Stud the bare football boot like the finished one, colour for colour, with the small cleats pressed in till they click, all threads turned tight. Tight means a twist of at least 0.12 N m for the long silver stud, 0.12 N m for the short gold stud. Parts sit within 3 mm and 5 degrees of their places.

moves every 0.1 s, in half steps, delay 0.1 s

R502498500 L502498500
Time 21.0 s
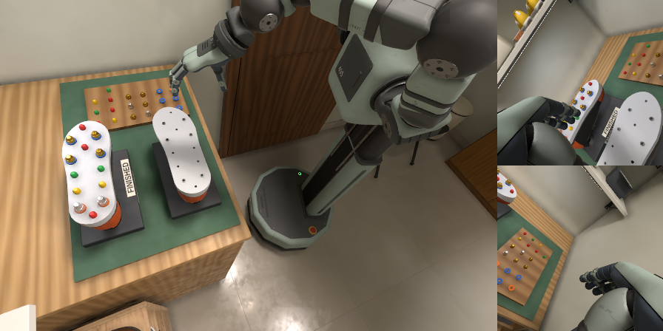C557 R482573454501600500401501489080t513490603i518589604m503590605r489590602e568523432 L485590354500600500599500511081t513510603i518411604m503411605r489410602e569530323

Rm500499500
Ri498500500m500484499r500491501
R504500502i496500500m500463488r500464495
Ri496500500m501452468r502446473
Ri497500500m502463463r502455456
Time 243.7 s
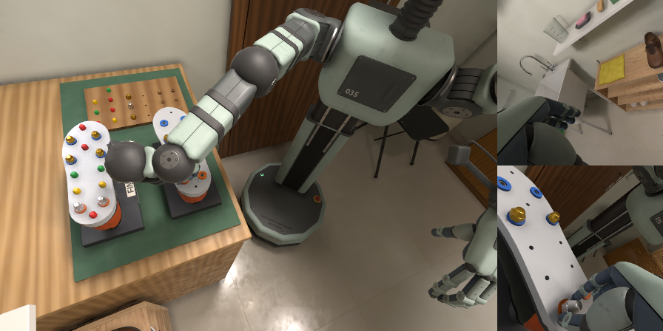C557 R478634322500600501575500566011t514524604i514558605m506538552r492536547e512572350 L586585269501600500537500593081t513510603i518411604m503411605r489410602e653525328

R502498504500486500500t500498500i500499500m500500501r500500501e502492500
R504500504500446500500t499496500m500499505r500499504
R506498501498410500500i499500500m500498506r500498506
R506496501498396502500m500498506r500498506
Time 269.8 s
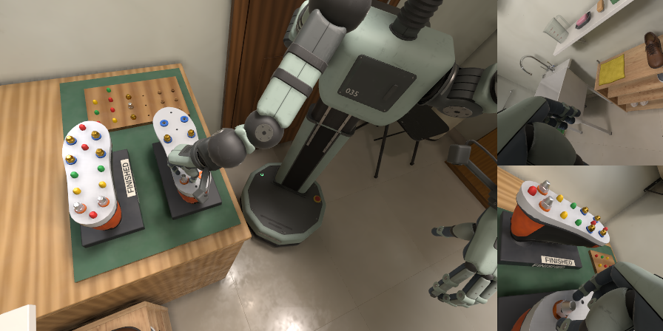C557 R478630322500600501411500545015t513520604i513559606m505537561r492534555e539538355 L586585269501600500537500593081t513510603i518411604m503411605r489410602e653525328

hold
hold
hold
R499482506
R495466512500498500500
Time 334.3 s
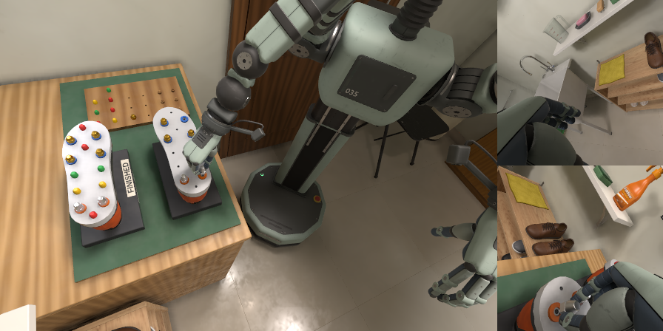C557 R488629327499600501433500426005t513526604i513551605m506538552r492536547e544526367 L586585269501600500537500593081t513510603i518411604m503411605r489410602e653525328

hold
R500502500
R500506500
R500508500
R500506502
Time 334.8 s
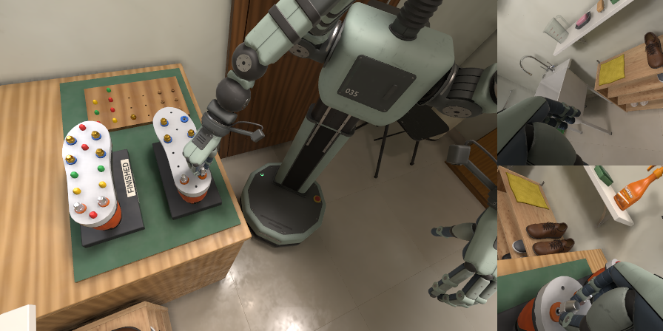C557 R488630327499600501433500426005t513526604i513551605m506538552r492536547e543527366 L586585269501600500537500593081t513510603i518411604m503411605r489410602e653525328

R500506502
R500506502
R500504502
hold
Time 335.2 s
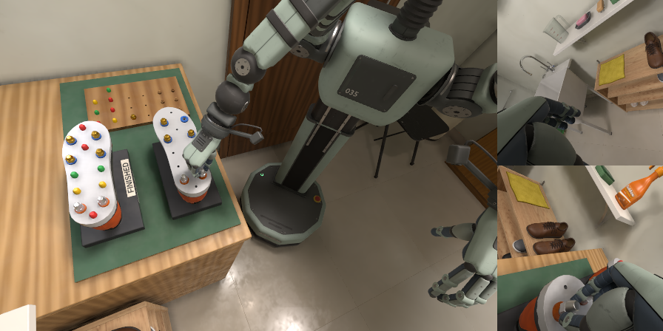C557 R488632327499600501433500426005t513526604i513551605m506538552r492536547e542527365 L586585269501600500537500593081t513510603i518411604m503411605r489410602e653525328

hold
hold
R502500504t501510497i502490496r500501500
R504502504
R504504504t501511497i502489497
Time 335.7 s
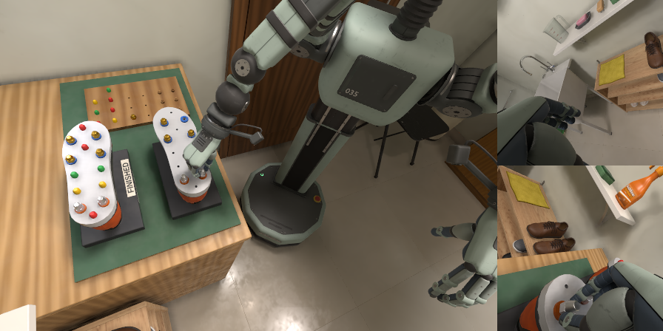C557 R488632327499600501433500426005t513527604i513551605m506538552r492536547e542528365 L586585269501600500537500593081t513510603i518411604m503411605r489410602e653525328

R504504504i502489497
hold
R504502504500506498500
R504504502500544498500e512500499
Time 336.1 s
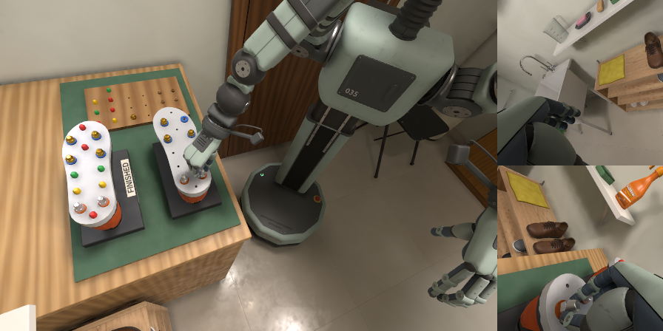C557 R489632327499600500432500427004t513528604i514551606m506538552r492537547e543528365 L586585269501600500537500593081t513510603i518411604m503411605r489410602e653525328

R506506501500584500500e512498499
R506504501500602500500e493506493
R504502502500606500500e490520479
R502502502500606500500
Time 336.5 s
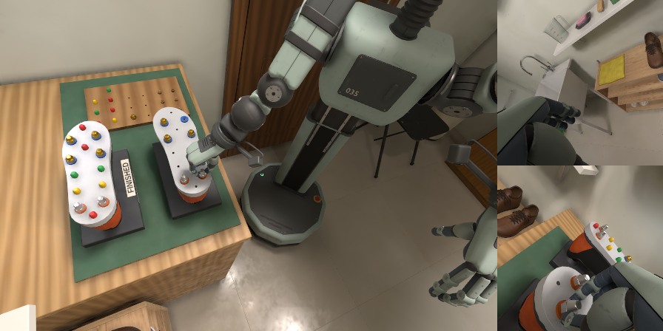C557 R489633327500600501401500488004t511528604i514551606m506538552r492537547e543529364 L586585269501600500537500593081t513510603i518411604m503411605r489410602e653525327

R504502502500606500500
R504502500500606500500t504510497i501488496
R502502500500606498500
R502502502498606498500
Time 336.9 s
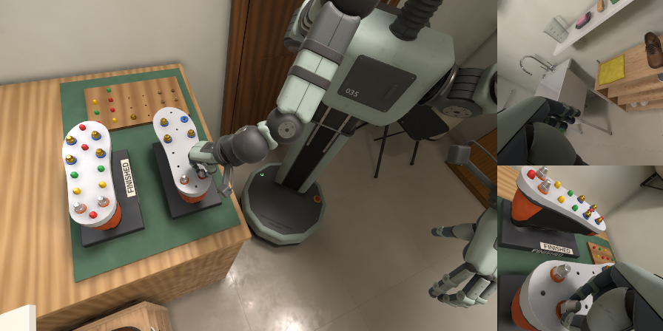C557 R489633327500600500429500570004t512527604i514551606m506538552r492537547e540538355 L586585269501600500537500593081t513510603i518411604m503411605r489410602e653525328

R502502502500606500500
R502504500500606498500
R500502500500604498500
R500502502500604498500e445556487
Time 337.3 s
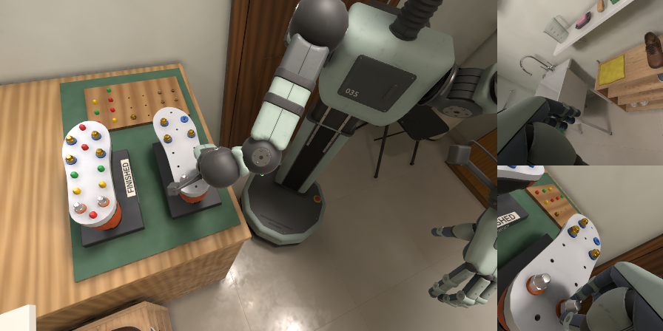C557 R489633327500600500500500600004t512527604i514551606m506538552r492537547e530550349 L586585269500600500537500593081t513510603i518411604m503411605r489410602e653525328

R500502502500606500500t503508498i501491497
R498502502500606498500t501503499i500497499
R498502502500598498500t499500500i500501500
R498502502500562498500t500499500
